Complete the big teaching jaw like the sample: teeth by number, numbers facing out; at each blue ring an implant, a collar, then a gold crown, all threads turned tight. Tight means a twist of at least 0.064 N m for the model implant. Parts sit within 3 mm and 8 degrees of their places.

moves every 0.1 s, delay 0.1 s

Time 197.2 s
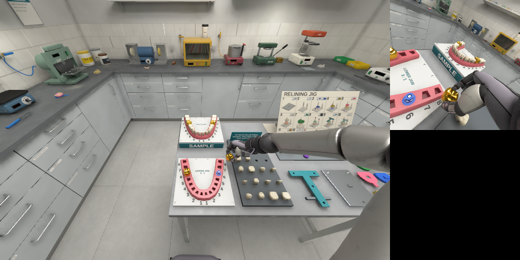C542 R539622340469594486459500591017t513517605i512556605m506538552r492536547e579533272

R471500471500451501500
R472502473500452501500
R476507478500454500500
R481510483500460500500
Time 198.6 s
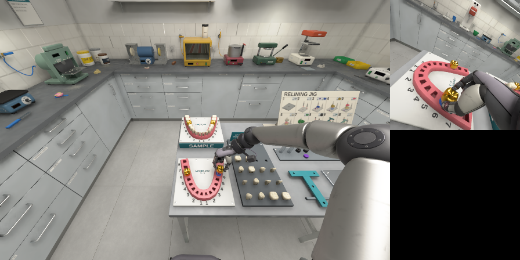C542 R527625327490594467404500528017t513517605i512556605m506538552r492536547e574540283

R497511499
R499512499
R499512499
R499508499
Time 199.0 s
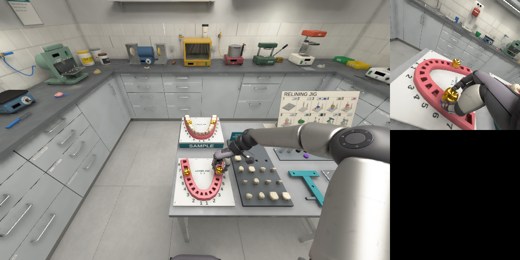C542 R526629327491594467403500525017t513517605i512556605m506538552r492536547e574542285

hold
hold
hold
R499501499t501507499i501493499
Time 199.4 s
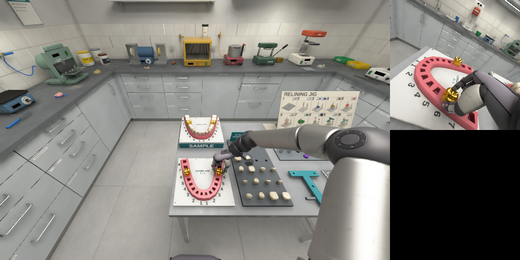C542 R526631327491594467403500525017t513517605i512556605m506538552r492536547e574544285

Rt500499500i500499500
Rt500498500i500501500
R499501500t500497500i500502500
Rt500497500i500504500
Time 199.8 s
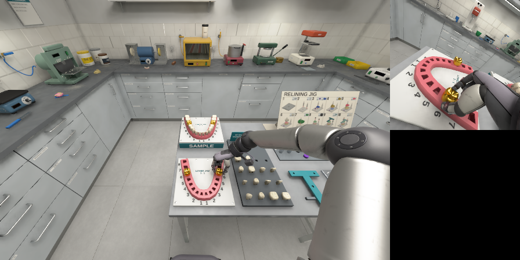C542 R526631327491594467403500525020t513515605i512557606m506538552r492536547e574544286

R499499500t500494500i500509500m500499502r500499502
R499491499t500496500m500499506r500499504
R499482499t500499500m500498506r500498506
R499475499m500499506r500499505
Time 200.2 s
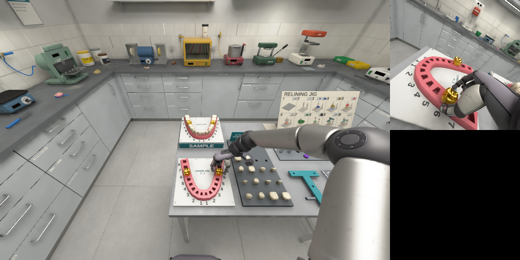C542 R526630327491594467403500525028t513511605i512565606m506537556r492535550e574544285

R499473499t500502500m499500505r500499504
R499480499r500500503
hold
Rm500500501
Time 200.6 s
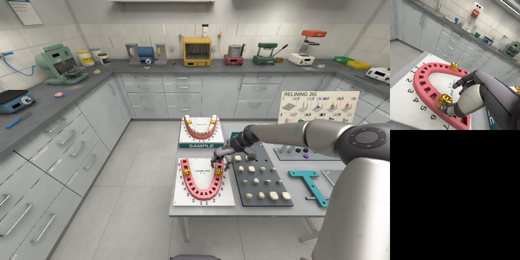C542 R526623327491594468403500525027t513512605i512566606m505537562r492534555e574539283

hold
hold
B497503500
B488511501
B477522503
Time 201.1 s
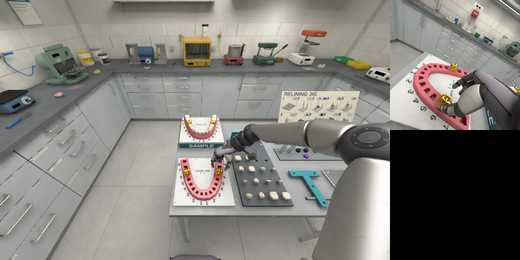C542 R526622327491594467403500525026t513513605i512566606m505537562r492534555e573539282

B468530504
B464533504
B466531504
B474524503
